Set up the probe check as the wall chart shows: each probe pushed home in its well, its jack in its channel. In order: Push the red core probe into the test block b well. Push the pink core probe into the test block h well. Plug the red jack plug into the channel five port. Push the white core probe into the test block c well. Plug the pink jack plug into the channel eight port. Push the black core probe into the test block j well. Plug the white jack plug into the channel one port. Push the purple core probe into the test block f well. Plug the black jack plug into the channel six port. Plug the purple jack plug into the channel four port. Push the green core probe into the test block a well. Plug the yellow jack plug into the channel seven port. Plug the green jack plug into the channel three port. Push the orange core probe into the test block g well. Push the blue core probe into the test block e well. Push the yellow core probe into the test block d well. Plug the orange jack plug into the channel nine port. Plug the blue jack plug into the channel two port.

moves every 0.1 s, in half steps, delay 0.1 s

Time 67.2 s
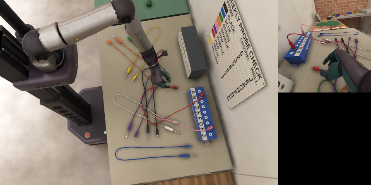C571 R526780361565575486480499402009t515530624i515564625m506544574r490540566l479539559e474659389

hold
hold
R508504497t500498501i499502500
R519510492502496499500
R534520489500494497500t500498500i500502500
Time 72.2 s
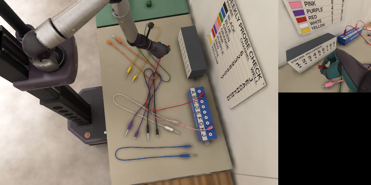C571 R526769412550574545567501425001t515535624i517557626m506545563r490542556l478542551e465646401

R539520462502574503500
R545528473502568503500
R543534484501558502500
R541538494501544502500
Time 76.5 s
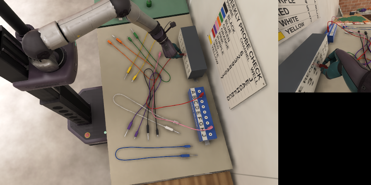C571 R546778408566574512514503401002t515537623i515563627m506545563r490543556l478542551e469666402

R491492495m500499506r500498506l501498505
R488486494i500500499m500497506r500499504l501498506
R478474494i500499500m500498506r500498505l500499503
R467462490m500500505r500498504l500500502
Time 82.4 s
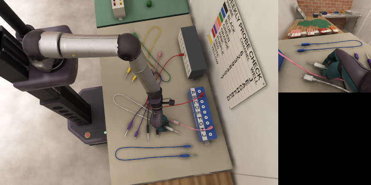C571 R521789300550583477458500409004t515533624i516560626m507544574r490540566l479539559e479665353

Rt501511497i502488496m500500499r500500499l500500499
Rt502521493i504479491m500500497r500500497l500500497
Rt503527489i505474488
Rm500500497r500500497
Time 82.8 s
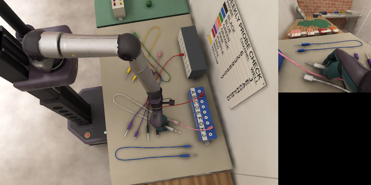C571 R521789300550583477458500409001t515534624i521557626m507544572r490540564l479540557e479665353

Rt504525490m500500497r500500497l501501498
R497498500m500500497l501501498
Rr500500498l500500498
Rt504520493i504481492m499500500r500500499l501500500
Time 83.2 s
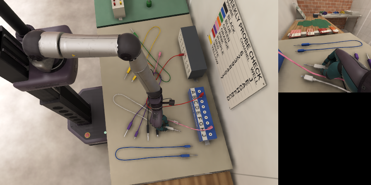C571 R521789300550583477458500409001t513534624i516557625m507544569r490540561l479540555e479665353

Rt503508497i501494497m500500502r500500502l500500502
Rt502498500i498504500m500500506r500500504l500500502
Rt502496501i493506500r500500504
Rt502496501i497505500r500501503l500500502
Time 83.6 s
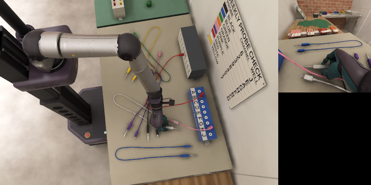C571 R521789300550583477458500409003t514533624i517560626m506543572r490540563l479540556e479665353

Ri498503500r500500502
Rt500499500i499501500r500500502l500500502
R499500498i500499500
Ri500499500
Rl500499501
R498500501
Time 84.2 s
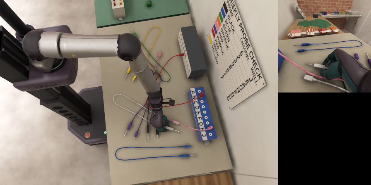C571 R522789299550583477458500409008t515531625i515562626m506544574r490540566l478539559e479665353

hold
Rl501500500
hold
Rt500505500i501494500
hold
Rt500505500i501494500
Rt500505499i501495499
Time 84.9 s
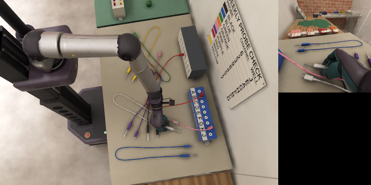C571 R522789300550583477458500409004t516533625i516559626m506544574r490540566l479539559e479665353

Rt500514496i502485495m500500498r500500498l500500499
Rt502523492i504477491m500500497r500500497l500500497
Rt501519493i503481492m500500497
Rt501513496i502488496m500500497r500500497l501500497
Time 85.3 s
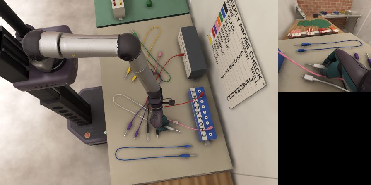C571 R522789300550583477458500409002t515534625i516557626m506544571r490540564l479539557e479665353

Rm500500497r500500497
Rm500500497r500500497l501501498
Rm500500497r500500497l500500498
hold
Rm500500497r500501497l500500498
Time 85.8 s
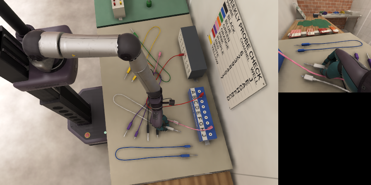C571 R522789300550583477458500409002t515534625i516558626m507544567r491540559l479540553e479665353

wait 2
R497490500m500500497r499501498l500501499
R497480500499500498500
R497458500497500492500
R496442501493500485500m500501499r500502499l500501499
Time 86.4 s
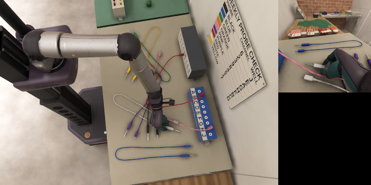C571 R521788300550583476458500409002t515534625i516558626m507544563r490541557l479541552e479664353

R494428502488500471500
R491420502480500458500e499482580
R491418502473500442500e499506590
R492418503468500433500t501515495i503485494e498524582
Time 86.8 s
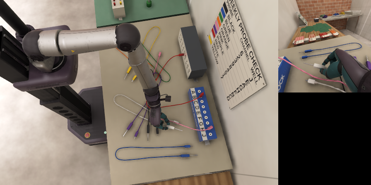C571 R521775300564571470458500409003t515534625i516558626m507545562r490543556l478542551e478658364

R492418503470500432500t501517494i503483493
R495414504473498440500t501520493i503481492
R501412504484492459500t502522492i503479491
R506412505492486483500t502524491i504477490
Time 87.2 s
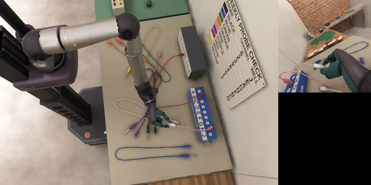C571 R521760300584538461458500409002t515534625i516557626m507545562r490543556l478542551e478660374

R516414508502474509500t503525490i503476489
R525418513509462528500t506523491i496476489
R532422518512452544500t510523491i501476489
R535426519510446555500
